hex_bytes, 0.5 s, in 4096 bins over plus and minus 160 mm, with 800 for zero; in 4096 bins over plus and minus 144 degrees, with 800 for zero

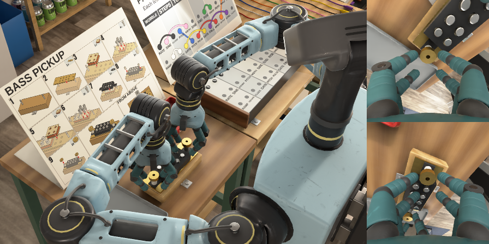R 18 940 794, -3 99 -13, 97 0 -23, 29, tips 19 -22 131, 19 23 131, -19 22 131, -19 -22 131. L -58 941 684, 1 100 -6, 100 0 10, 30, tips 19 23 131, 19 -23 131, -19 -22 131, -19 22 131. Base. Camera 1016, 1 73 68, 100 -1 0

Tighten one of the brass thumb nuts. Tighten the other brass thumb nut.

87B8BD7F779E81A47EBDD80080080080080080080080080080080080087D8C17ED7AB7DE47DBB5800800800800800800800800800800800800800800800
